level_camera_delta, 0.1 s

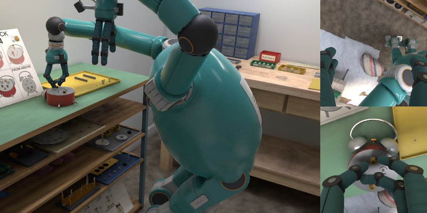R -392 483 1471, 0 100 0, 71 0 71, 1, tips 0 -18 146, 12 15 146, -12 -14 124. L -130 231 991, 0 100 0, 11 0 99, 126, tips 0 75 145, 12 -74 147, -12 -74 147. Base. Camera 559, 2 36 93, 100 -6 0

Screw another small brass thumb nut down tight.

R500503500500500500499t500500500i500500500m500500500 L500500500 B500500500
